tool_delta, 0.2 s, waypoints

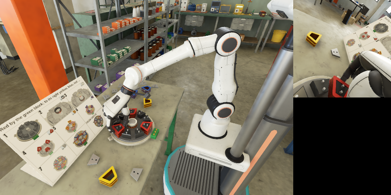R -144 607 580, 0 100 -1, -80 0 -60, 28, tips 21 32 177, 21 98 178, 9 64 89, -14 61 80, -31 59 72. Base. Camera 660, 0 58 81, 100 0 0

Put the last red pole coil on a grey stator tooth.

R500500498500500500486t501500500i500499500m500500501r499500500l501500501 B500500500
